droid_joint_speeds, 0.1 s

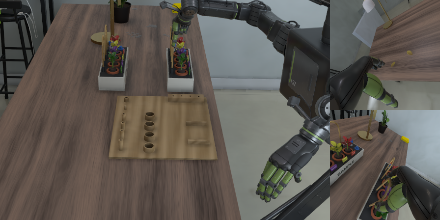R joints 113 98 -104 96 50 -94 100, 340 -677 207, 20 -3 -98, -21 -98 -1, 46, tips 15 5 124, 15 87 125, 6 45 62, -10 43 56, -22 42 51. L joints 45 107 -34 128 80 -66 48, 367 421 259, 1 0 -100, -96 -26 0, 96, tips 15 12 123, 21 -106 124, 4 -106 125, -13 -107 122, -28 -104 102. Torso joints 358. Base. Camera 899 1297 1008, -23 -84 -49, -97 24 3

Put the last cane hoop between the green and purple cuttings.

[-0.02, -0.01, -0.02, 0.00, 0.00, 0.03, 0.04, 0.68, 0.000, 0.000, 0.000, 0.000, 0.000, 0.000, 0.000, 0.000, 0.000, 0.000, 0.000, 0.000, 0.000, 0.000, 0.000, 0.00, 0.00, 0.00, 0.00, 0.00, 0.00, 0.00, 0.00, 0.000, 0.000, 0.000, 0.000, 0.000, 0.000, 0.000, 0.000, 0.000, 0.000, 0.000, 0.000, 0.000, 0.000, 0.000, 0.000, 0.000, 0.000, 0.00]
